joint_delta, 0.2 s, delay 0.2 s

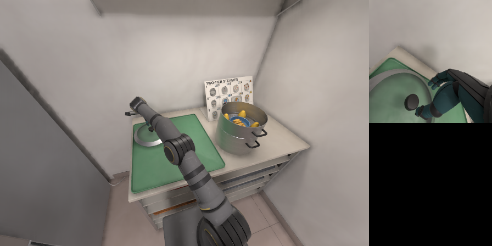R joints -18 55 11 37 -38 64 52, 667 185 116, 0 -1 -100, 94 -33 0, 52, tips 12 7 105, 18 71 106, 3 72 105. Torso joints 436. Base. Camera 22 136 618, 73 -21 -65, -27 -96 0

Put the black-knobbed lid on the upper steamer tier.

R503486482608489416557501t500500500i500500500m500500500
